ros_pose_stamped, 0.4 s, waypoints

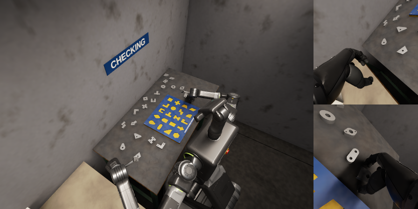R 393 -489 864, 0 0 -100, 38 -93 1, 68, tips 15 5 124, 24 88 126, 6 88 125, -10 40 66, -22 39 59. L 331 419 1067, 0 0 -100, -98 18 0, 44, tips 15 -17 124, 24 -76 125, 7 -76 125, -10 -40 66, -21 -39 59. Base. Camera -86 518 2050, 44 -48 -76, -75 -66 -3
right_pose: {position: {x: 0.3929, y: -0.4886, z: 0.8644}, orientation: {x: 0.981, y: 0.193, z: 0.002, w: 0.002}}
right_gripper: {position: 0.0677}
right_thumb: {thumb_x: 0.0153, thumb_y: 0.0055, thumb_z: 0.1242}
right_index: {index_x: 0.0238, index_y: 0.0882, index_z: 0.1256}
right_middle: {middle_x: 0.0061, middle_y: 0.0881, middle_z: 0.1251}
right_ring: {ring_x: -0.0103, ring_y: 0.0402, ring_z: 0.0660}
right_little: {little_x: -0.0216, little_y: 0.0393, little_z: 0.0593}
left_pose: {position: {x: 0.3308, y: 0.4190, z: 1.0673}, orientation: {x: 0.641, y: -0.768, z: 0.001, w: 0.000}}
left_gripper: {position: 0.0436}
left_thumb: {thumb_x: 0.0150, thumb_y: -0.0172, thumb_z: 0.1241}
left_index: {index_x: 0.0241, index_y: -0.0760, index_z: 0.1250}
left_middle: {middle_x: 0.0066, middle_y: -0.0757, middle_z: 0.1252}
left_ring: {ring_x: -0.0099, ring_y: -0.0401, ring_z: 0.0658}
left_little: {little_x: -0.0211, little_y: -0.0388, little_z: 0.0593}
base: {forward: 0.0000, left: 0.0000, turn_left: 0.000}

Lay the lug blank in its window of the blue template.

right_pose: {position: {x: 0.3915, y: -0.4899, z: 0.8676}, orientation: {x: 0.981, y: 0.193, z: 0.002, w: 0.001}}
right_gripper: {position: 0.0357}
right_thumb: {thumb_x: 0.0153, thumb_y: 0.0229, thumb_z: 0.1243}
right_index: {index_x: 0.0238, index_y: 0.0703, index_z: 0.1256}
right_middle: {middle_x: 0.0060, middle_y: 0.0694, middle_z: 0.1252}
right_ring: {ring_x: -0.0102, ring_y: 0.0403, ring_z: 0.0663}
right_little: {little_x: -0.0214, little_y: 0.0391, little_z: 0.0599}
left_pose: {position: {x: 0.3308, y: 0.4189, z: 1.0674}, orientation: {x: 0.641, y: -0.768, z: 0.000, w: 0.000}}
left_gripper: {position: 0.0434}
left_thumb: {thumb_x: 0.0151, thumb_y: -0.0165, thumb_z: 0.1241}
left_middle: {middle_x: 0.0066, middle_y: -0.0756, middle_z: 0.1252}
left_ring: {ring_x: -0.0100, ring_y: -0.0401, ring_z: 0.0657}
left_little: {little_x: -0.0208, little_y: -0.0388, little_z: 0.0592}
